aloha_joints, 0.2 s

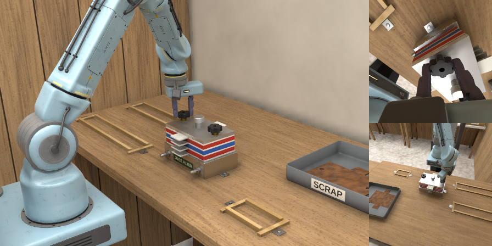R joints 6 32 31 112 -37 50 -43, 503 141 137, 1 0 -100, 94 -34 1, 35. Torso joints 522. Base. Camera -273 -1059 634, 52 78 -35, 82 -57 -5
[0.099, 0.550, 0.548, 1.951, -0.647, 0.871, -0.759, 0.49, 0.522, 0.000, 0.000, 0.000]

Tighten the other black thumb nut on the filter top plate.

[-0.004, 0.534, 0.422, 1.933, -0.544, 0.848, -0.331, 0.00, 0.522, 0.000, 0.000, 0.000]
